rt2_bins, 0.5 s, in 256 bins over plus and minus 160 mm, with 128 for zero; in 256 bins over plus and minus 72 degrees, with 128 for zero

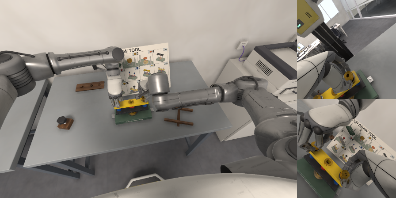R 552 -78 996, -1 2 -100, 98 21 -1, 24, tips 15 31 134, 26 70 135, 7 70 135, -11 46 60. L 553 72 997, 1 -2 -100, 100 -4 1, 24, tips 15 -29 134, 26 -70 135, 7 -68 134, -11 -47 60. Base. Camera 129 -17 1555, 59 -12 -80, -20 -98 0

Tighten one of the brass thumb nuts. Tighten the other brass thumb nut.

0 128 128 129 128 128 99 234 128 129 128 128 128 128 128 128 128 128 128 128 128 128 128 128 129 99 233 128 128 127 128 128 128 128 128 128 128 128 128 128 128 128
